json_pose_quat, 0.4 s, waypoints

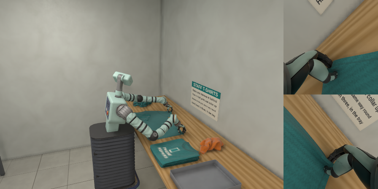R 632 -221 12, 0 0 -100, 100 1 0, 19, tips 13 27 102, 18 55 104, 3 61 104. L 744 287 12, 2 0 -100, -98 -18 -2, 18, tips 13 -27 102, 18 -55 103, 3 -61 104. Base. Camera -216 -1715 960, 27 91 -31, 96 -29 -1
{"right": {"position": [0.632, -0.221, 0.012], "rotation": [0.000, 0.702, 0.712, 0.001], "gripper": 0.019, "thumb": [0.013, 0.027, 0.102], "index": [0.018, 0.055, 0.104], "middle": [0.003, 0.061, 0.104]}, "left": {"position": [0.744, 0.287, 0.012], "rotation": [0.008, -0.767, 0.642, -0.006], "gripper": 0.018, "thumb": [0.013, -0.027, 0.102], "index": [0.018, -0.055, 0.103], "middle": [0.003, -0.061, 0.104]}, "base": [0.000, 0.000, 0.000]}

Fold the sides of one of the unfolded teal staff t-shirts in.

{"right": {"position": [0.628, -0.221, 0.009], "gripper": 0.000, "thumb": [0.014, 0.037, 0.099], "index": [0.017, 0.047, 0.102], "middle": [0.003, 0.053, 0.104]}, "left": {"position": [0.741, 0.286, 0.009], "gripper": 0.000, "thumb": [0.014, -0.038, 0.100], "index": [0.018, -0.046, 0.102], "middle": [0.003, -0.053, 0.104]}}
